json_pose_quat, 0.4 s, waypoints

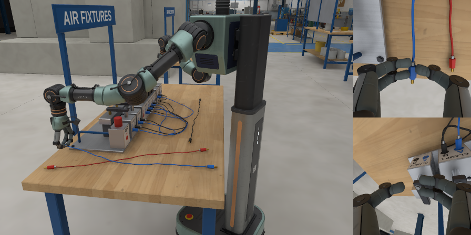R 598 -247 181, 32 -24 -92, -9 96 -28, 23, tips 0 -21 130, 12 19 131, -12 20 131. L 460 632 38, 0 0 -100, -43 90 0, 6, tips 0 14 130, 12 -9 130, -12 -11 130. Base. Camera -537 1231 584, 53 -77 -37, -82 -57 -1
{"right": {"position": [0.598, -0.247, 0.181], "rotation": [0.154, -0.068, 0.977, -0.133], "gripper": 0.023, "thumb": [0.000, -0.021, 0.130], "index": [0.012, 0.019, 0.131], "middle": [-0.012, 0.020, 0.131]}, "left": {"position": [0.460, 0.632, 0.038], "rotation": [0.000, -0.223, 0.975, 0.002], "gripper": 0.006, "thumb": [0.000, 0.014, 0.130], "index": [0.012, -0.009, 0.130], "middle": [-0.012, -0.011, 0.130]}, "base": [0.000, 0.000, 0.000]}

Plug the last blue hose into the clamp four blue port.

{"right": {"position": [0.598, -0.246, 0.181], "rotation": [0.153, -0.068, 0.977, -0.131]}, "left": {"position": [0.457, 0.630, 0.056], "rotation": [0.000, -0.219, 0.976, 0.000], "gripper": 0.000, "thumb": [0.000, 0.007, 0.126], "index": [0.012, -0.004, 0.127], "middle": [-0.012, -0.004, 0.127]}}
